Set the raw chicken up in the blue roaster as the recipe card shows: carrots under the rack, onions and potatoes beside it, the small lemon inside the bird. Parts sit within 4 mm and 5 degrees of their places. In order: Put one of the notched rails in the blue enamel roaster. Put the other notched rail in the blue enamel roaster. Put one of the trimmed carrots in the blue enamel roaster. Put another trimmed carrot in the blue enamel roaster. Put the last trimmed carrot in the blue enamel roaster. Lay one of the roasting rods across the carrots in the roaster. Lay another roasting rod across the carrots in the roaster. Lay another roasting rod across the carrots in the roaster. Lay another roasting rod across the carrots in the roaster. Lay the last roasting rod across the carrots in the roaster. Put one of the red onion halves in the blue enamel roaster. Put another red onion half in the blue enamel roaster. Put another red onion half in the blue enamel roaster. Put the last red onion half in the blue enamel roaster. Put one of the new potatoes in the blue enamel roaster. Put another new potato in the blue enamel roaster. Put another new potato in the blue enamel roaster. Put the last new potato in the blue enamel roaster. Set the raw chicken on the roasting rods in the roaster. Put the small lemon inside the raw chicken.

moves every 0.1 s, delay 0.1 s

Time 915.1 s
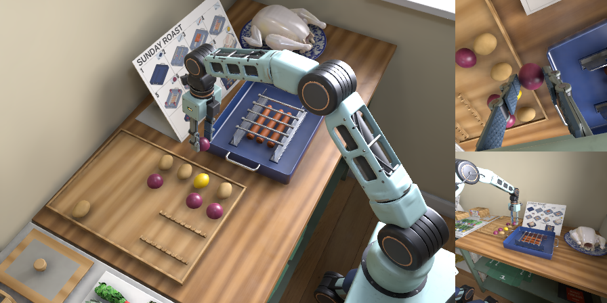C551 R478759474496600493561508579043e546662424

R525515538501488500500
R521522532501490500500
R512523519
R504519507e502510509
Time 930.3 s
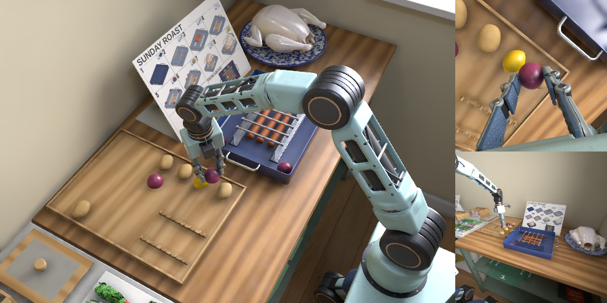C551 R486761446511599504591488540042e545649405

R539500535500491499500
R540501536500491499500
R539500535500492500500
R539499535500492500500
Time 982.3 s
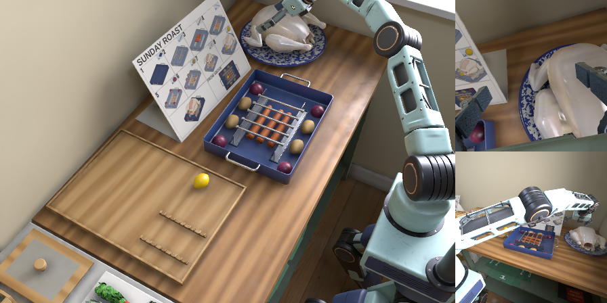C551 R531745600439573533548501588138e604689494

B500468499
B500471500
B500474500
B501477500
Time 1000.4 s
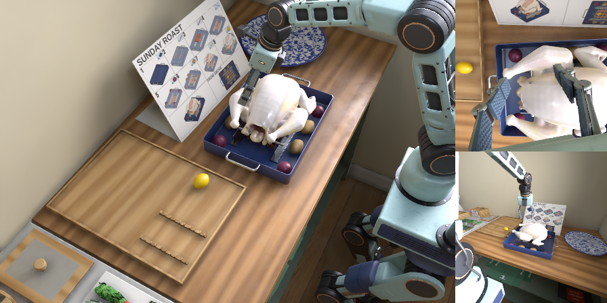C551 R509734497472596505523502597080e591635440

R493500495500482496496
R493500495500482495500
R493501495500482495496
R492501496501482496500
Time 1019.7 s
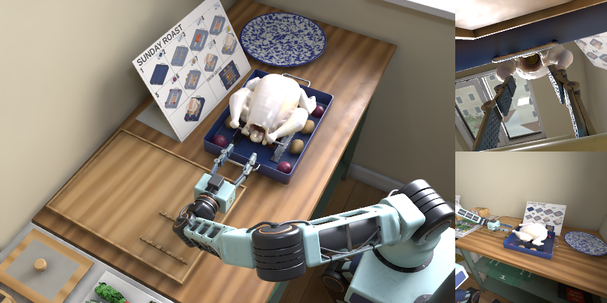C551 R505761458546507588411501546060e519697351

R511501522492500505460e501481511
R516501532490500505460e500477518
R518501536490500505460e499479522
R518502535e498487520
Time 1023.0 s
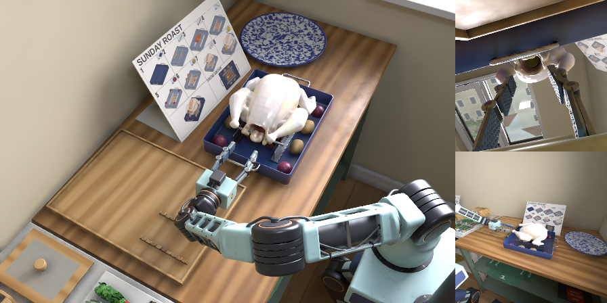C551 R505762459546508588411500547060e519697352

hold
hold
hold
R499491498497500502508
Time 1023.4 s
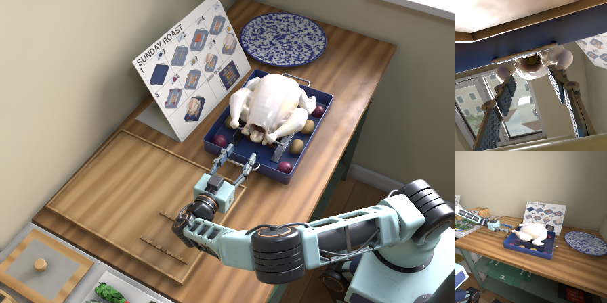C551 R504762458547506588412500547060e519698351

R498482495493500504522
R497472491489500505500
R495466489487500506523
R494463489486500507500
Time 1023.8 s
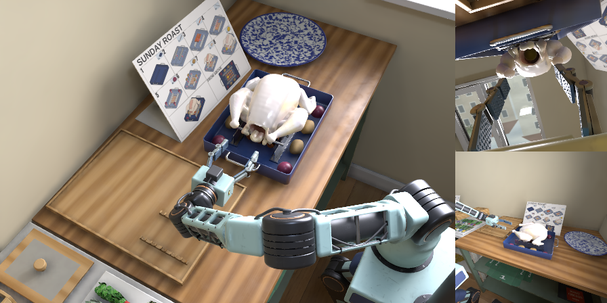C551 R503750455545523586411500546087e526679352

R495466490487500507513
R497474493490501505500
R498484496494501503500
R498493498
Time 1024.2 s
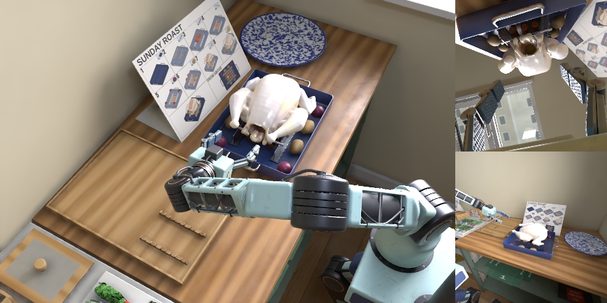C551 R501738452543540581411500546100e535662357

R499498499
R500500500500500500500
R500500500
hold
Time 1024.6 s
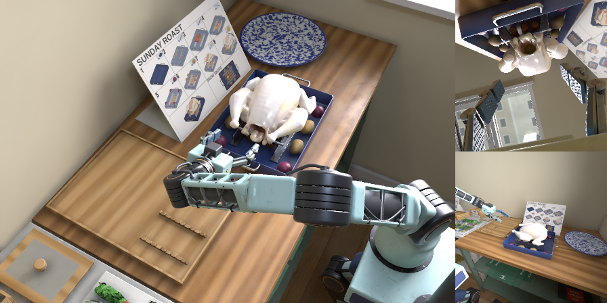C551 R501738451543541581411500547100e535662358

hold
hold
hold
hold
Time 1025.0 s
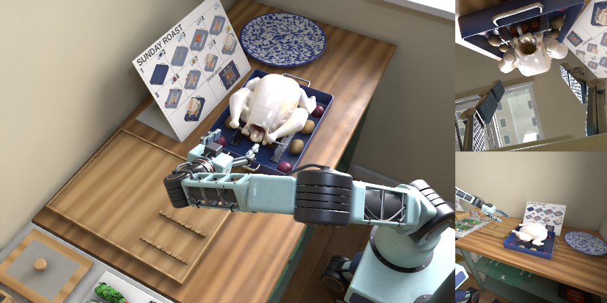C551 R501738451543541581412500547100e535662358

hold
hold
hold
hold
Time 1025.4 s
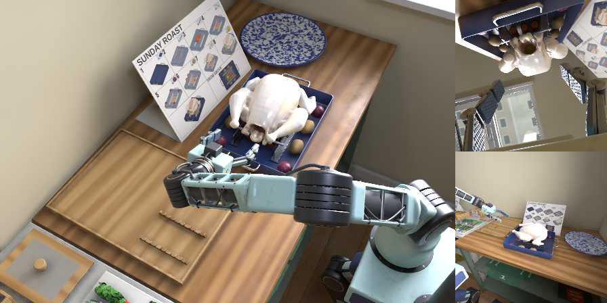C551 R501738451543541581412500547100e535662358

done
